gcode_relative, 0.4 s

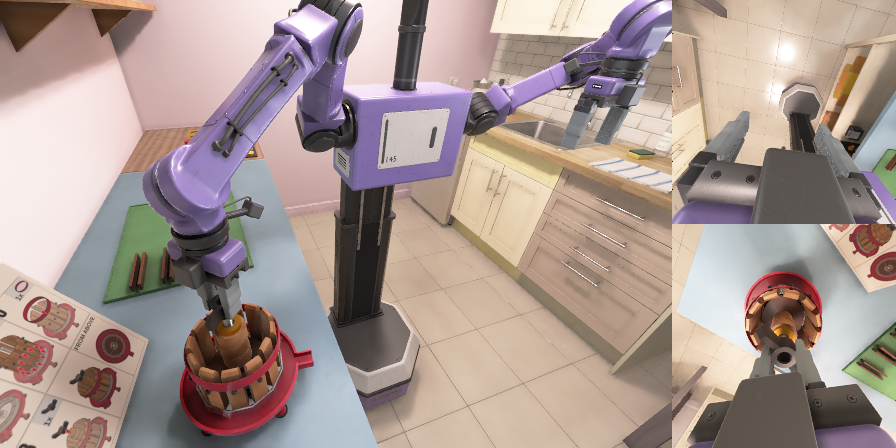R 439 -518 1095, 0 0 -100, -69 -72 0, 31. L 388 260 1267, 0 0 -100, 0 -100 0, 94. Base. Camera 803 -466 1468, -78 29 -56, 34 94 2

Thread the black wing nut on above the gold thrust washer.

T1 G91 G1 X0.0 Y-0.1 Z-10.7 A-0.2 B-0.4 C-6.3 S21.4
